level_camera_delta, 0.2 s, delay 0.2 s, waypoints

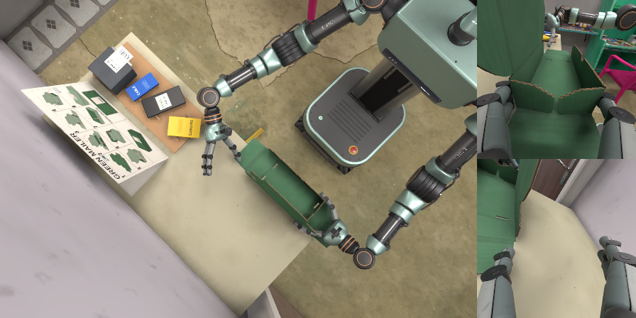R -47 1402 158, 21 34 -92, -72 -58 -38, 126, tips 0 -75 146, 12 74 147, -12 74 147. L 258 1441 0, -69 27 67, 69 -5 72, 116, tips 0 67 147, 12 -65 148, -12 -66 148. Base. Camera 2337, 0 99 13, 100 0 0

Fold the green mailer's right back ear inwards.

R483520469504523475500t500499499i500500500m500500500 L500500499499501500486t500491503i500505501m500513503 B500500500
